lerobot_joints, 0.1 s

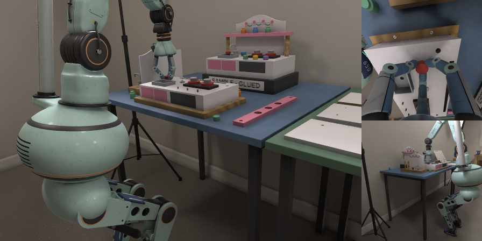R joints -8 3 128 -3 38 47, 333 46 853, 0 0 -100, 80 -60 1, 19, tips 0 -17 146, 17 7 146, -13 11 146. Torso joints 156. Base. Camera -453 -860 1060, 65 69 -32, 71 -70 -7
{"j1.pos": -7.8, "j2.pos": 3.4, "j3.pos": 127.6, "j4.pos": -3.0, "j5.pos": 37.6, "j6.pos": 47.2, "grip.pos": 13, "thumb_x.pos": 0.0, "thumb_y.pos": -17.4, "thumb_z.pos": 145.7, "index_x.pos": 16.8, "index_y.pos": 6.9, "index_z.pos": 145.8, "middle_x.pos": -13.3, "middle_y.pos": 10.9, "middle_z.pos": 146.2, "t1.pos": 155.8, "forward.pos": 0.0, "left.pos": 0.0, "turn_left.pos": 0.0}

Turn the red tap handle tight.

{"j1.pos": -7.9, "j2.pos": 3.5, "j3.pos": 127.6, "j4.pos": -3.0, "j5.pos": 37.6, "j6.pos": 49.0, "grip.pos": 14, "thumb_x.pos": 0.0, "thumb_y.pos": 9.1, "thumb_z.pos": 130.2, "index_x.pos": -20.4, "index_y.pos": -3.9, "index_z.pos": 119.8, "middle_x.pos": 15.5, "middle_y.pos": -17.4, "middle_z.pos": 118.2, "t1.pos": 155.8, "forward.pos": 0.0, "left.pos": 0.0, "turn_left.pos": 0.0}
